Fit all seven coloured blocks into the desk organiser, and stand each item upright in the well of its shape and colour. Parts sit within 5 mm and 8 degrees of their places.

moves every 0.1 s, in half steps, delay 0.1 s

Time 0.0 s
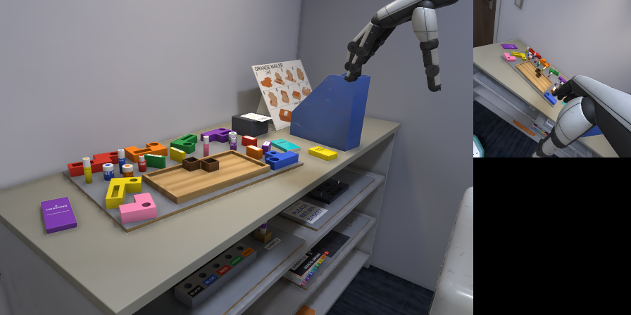C522 R578527438500600501419500558136t521485675i530648677m506649678r482650673l460647646e599425328

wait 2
Ri501500500m501500500r500485502l500497502
Ri503500500m502500500r501441491l502469509
Ri503500500m503500500r502416458l509424494
Rr503430424l510414454
Rr502469435l506446436
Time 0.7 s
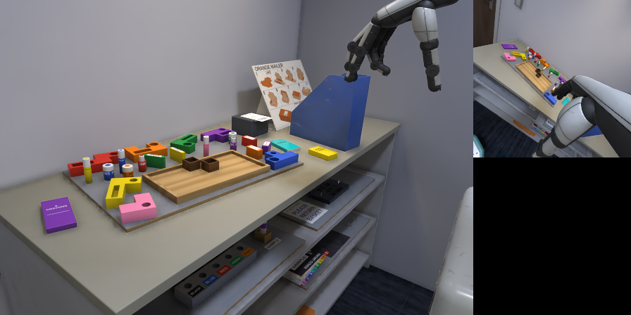C522 R578527438500600501419500558136t521485675i533648677m508649678r484573646l466588650e599425328

Rr501494470l501486452
Ri501500500r501500497l500501478
Rr501500497l501500495
Rr500500497l501500497 B502497500
Rr500500497l501501498 B507490500
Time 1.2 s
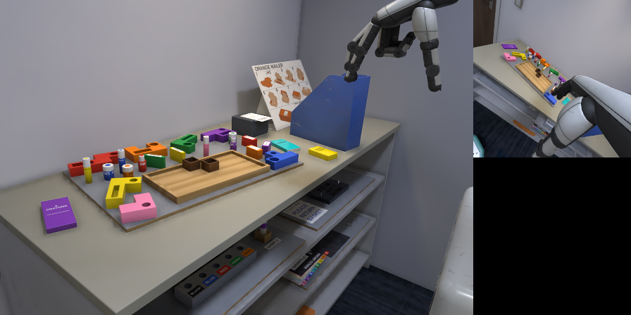C522 R578527438500600501419500558136t521484675i534648677m509649678r486557597l470554588e599425328

Rr500500497 B515481500
Rl500501498 B523471500
Rl500500499 B529462500
B533456500
B536452500
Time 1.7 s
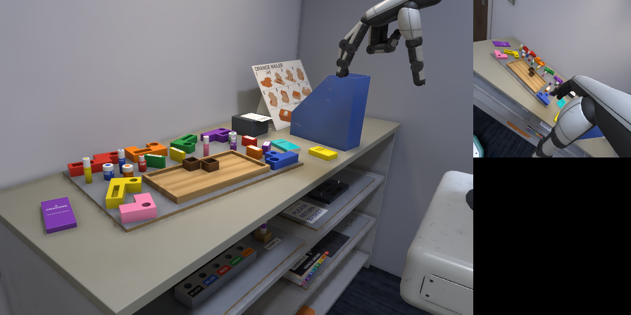C522 R578527456500600501419499558136t521484675i534648677m509649678r486557594l470556585e599425342

B538450500
B540448500
B538451500
B536453500
B532458500
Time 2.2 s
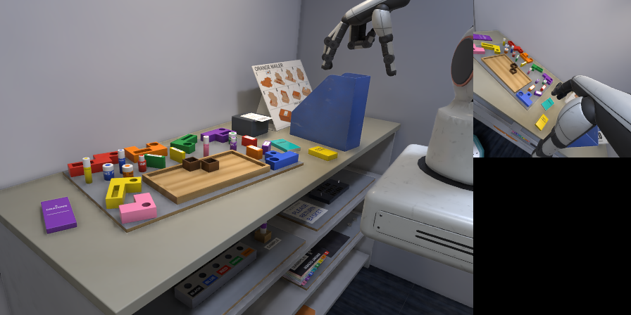C522 R577527491500600501419500558136t521484675i534648677m509649678r486557594l470555585e598425377

B526466500
B519474500
B513483500
hold
hold
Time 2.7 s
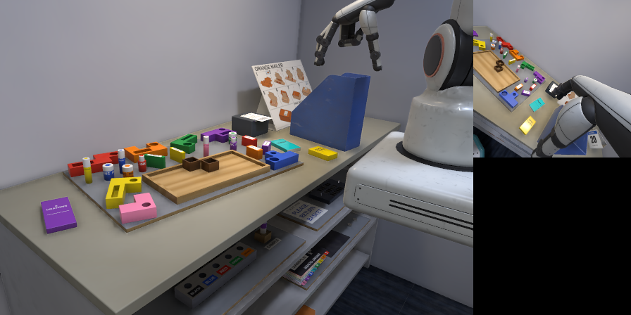C522 R577527510500600500419500558136t521484675i534648677m509649678r486557594l470555585e597425398

hold
hold
hold
hold
R500504500
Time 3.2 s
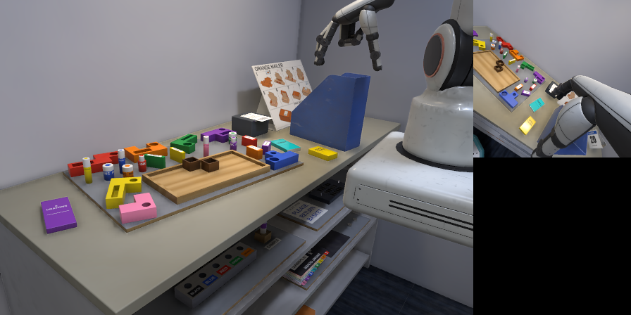C522 R576527509500600501419500558136t521484675i534648677m509649678r486557594l470555585e597425398

R500516500e500516500
R500530500e500534497
R498540499e500544497
R500546500e500542503
R500552500e500540506
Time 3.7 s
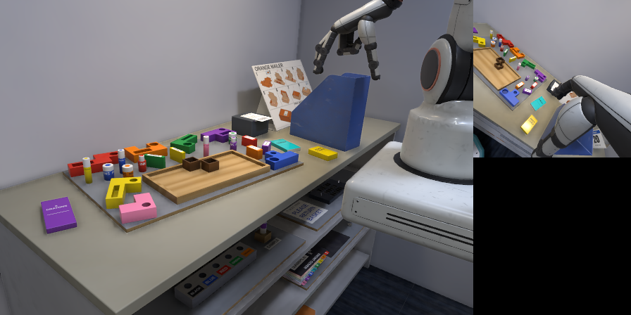C522 R576534509500600501419500558136t521484675i534648677m509649678r486557594l470555585e597431398

R500546500e500540503
R498540499e500542500
R500538500e500542497
R500542500e500544500
R500540500e500542500
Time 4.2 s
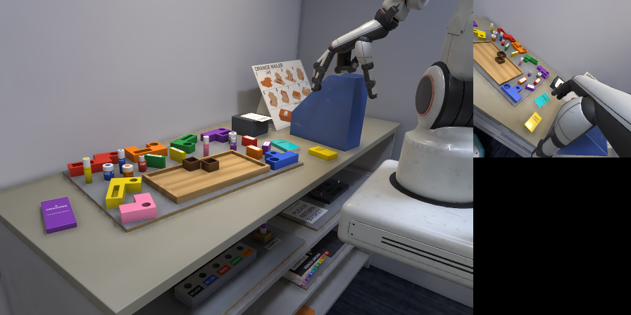C522 R576547509500600501419500558136t521484675i534648677m509649678r486557594l470555585e597442399

R500540500e500540500
R500538500e500540500
R501540498e500542500
R501540498e500542497
R500538500e501540498
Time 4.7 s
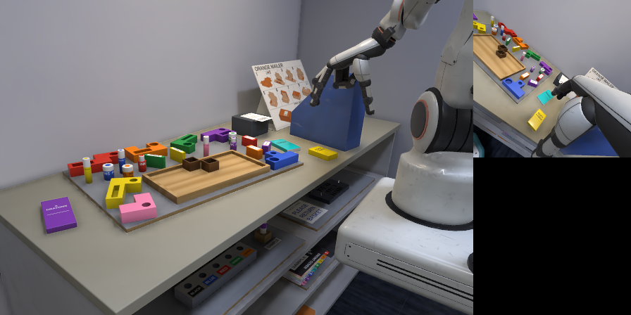C522 R577558509500600501419500558136t521484675i534648677m509649678r486557594l470555585e597454399

R498538499e500540500
R498534499e500540497
R500524500e500540494
R500512500e500524497
hold
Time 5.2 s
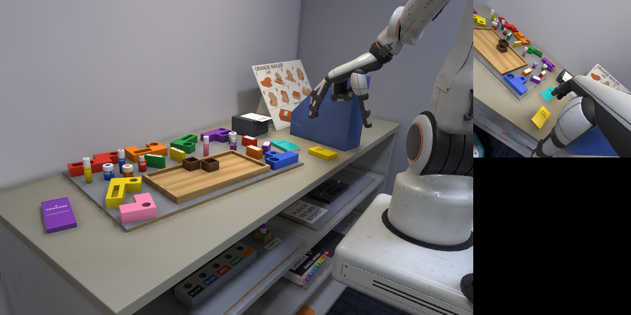C522 R576567509500600501419500558136t521484675i534648677m509649678r486557594l470555585e597464398

R500500500
hold
hold
R496500502t500504501i500493501m500496500
R486500507t500509501i500488501m500491500
R467500517t500511501i500486500m500488500
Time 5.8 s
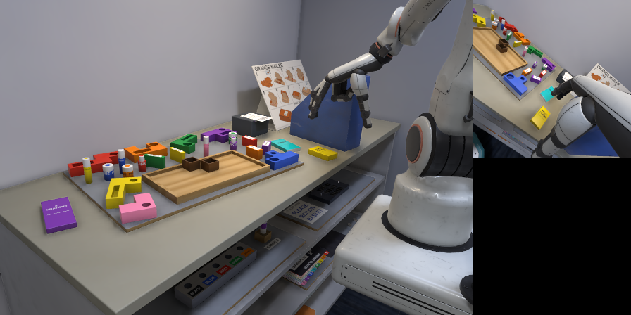C522 R576567509500600501419500558136t521485675i534646678m509648678r486557594l470555585e597465398

R447500526500502500500t500513500i500489500m500488500
R429500537t500512500i500488500m500488500
R416500544502502501500t500512500i500488500m500488500
R410500548502504501500t500506500i500495500m500488500
R409500546t500506500i500497500m500495500
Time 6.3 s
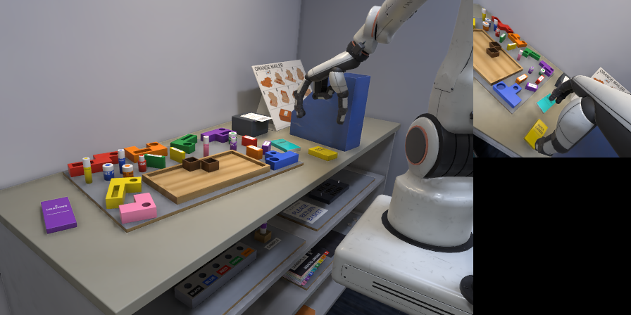C522 R561567517500600500419501559101t522505677i534624678m509629678r486557594l470555585e599465407

R409500546503504503500t500505500m500496500
R409498546t500501500m500499500
R412498546503502503500t500506500i500496500m500495500r500501498l500500498
R412498546503504503500t500502500i500499500m500499500r500501500l501500500
R412500546t500507500i500497500m500497500r500501499l501500498
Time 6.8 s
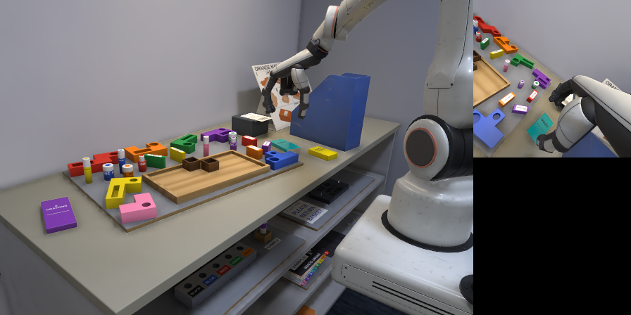C522 R536567530501600499421501562089t522511677i534621678m509621678r486557593l470555584e594466422

R410498545503502503500t500499500i500501500m500501500r500500501l500500501
R409498546502504501500
R408498548i500502500l500500501
R412500546503504503500
R412504546
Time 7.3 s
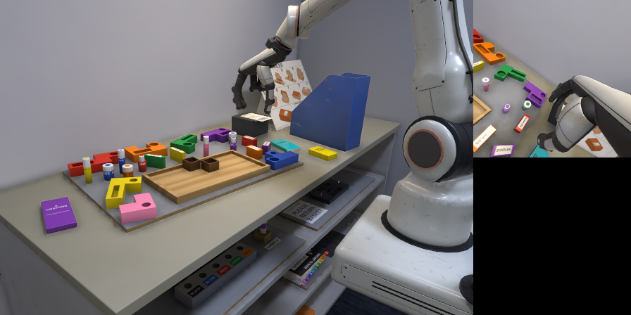C522 R512567542502600499423502564086t522513677i534620678m509620678r486557593l469555585e584471438

R421520541503502503500
R439536532503502503500
R461536522
R481524510
R495510503
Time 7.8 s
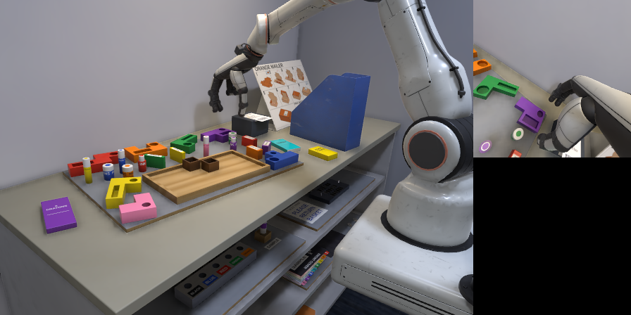C522 R493573552501600499424502565087t522513677i534621678m509620678r486557594l470556585e573479451

R500504500
hold
hold
hold
hold
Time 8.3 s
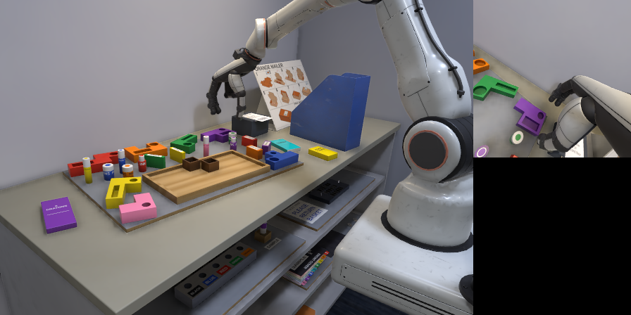C522 R492575553500600500424500565087t522513677i534621678m509620678r486557594l470556585e573480451

hold
R503496497
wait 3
R498506496t500503500i500497500m500498500
R496514492499500502500t500504500i500499500
R493518489t500508500i500497500m500496500r500500497l500500498
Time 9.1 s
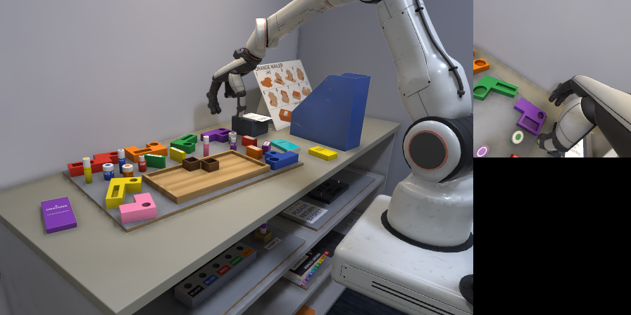C522 R492575552500600500424500565086t522513677i534620678m509620678r486557594l470556585e573480451

R494520492t500501500i500499500m500499500r499500500l501500500
R497526495r500500501l500500501
R500534497r500500502
R501536498t500498500
R501534498
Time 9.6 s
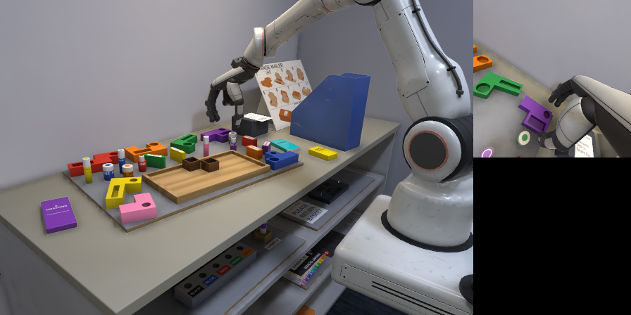C522 R491583551500600499424500565081t522516677i534618678m509618678r486557594l469555585e571481452

R501530498
R501524498
R501516498
R501510498
hold
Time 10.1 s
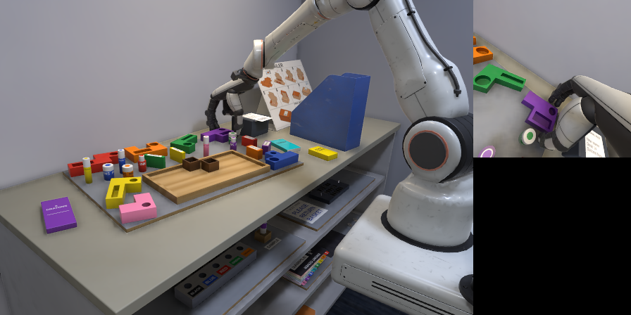C522 R491590551500600499424500565081t521515677i534618678m509618678r486557594l469555585e570483455

R501500498
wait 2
Rt500505500i500495500m500495500
hold
Rt500505500i500495500m500495500
Rt500504500i500495500m500495500
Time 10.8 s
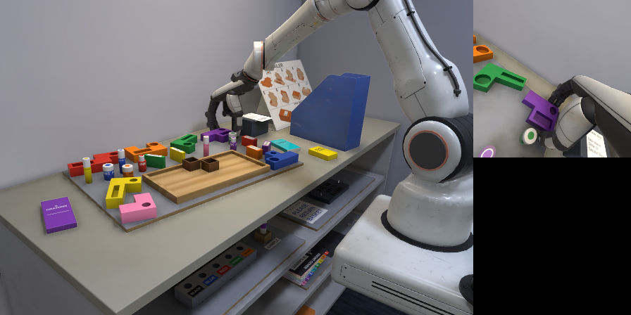C522 R491591551500600500424500565074t522519677i534614678m509614678r486557594l469555585e570483455

Rt500504500i500495500m500495500
Rt500504500i500495500m500495500
Ri500498500m500498500l501500499
Rt501514498i499494499m500494498r500500497l501500497
Rt501524496i499490498m500490497r500500496l501501496
